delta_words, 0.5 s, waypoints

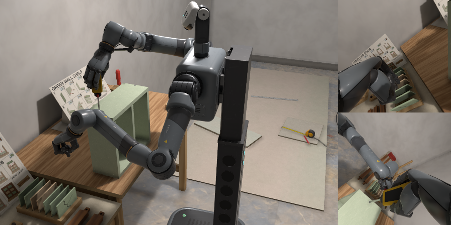R -300 624 1377, -25 96 9, -37 -1 -93, 37, tips 7 19 122, 25 68 124, 6 77 124, -14 65 121. L -432 888 1254, 0 100 -2, 96 0 -28, 0, tips 23 -44 81, 23 -47 124, 6 -44 75, -13 -40 67. Base. Camera 1092, -1 48 88, 100 1 0

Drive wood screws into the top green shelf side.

R left 4 down 16 away 1 cw 1 tipright 1 close 15t517556473i497467485m500480493r500499500 L left 2 down 2 near 1 tipaway 0t500500500i500500500m500500500r500500500 B500500500
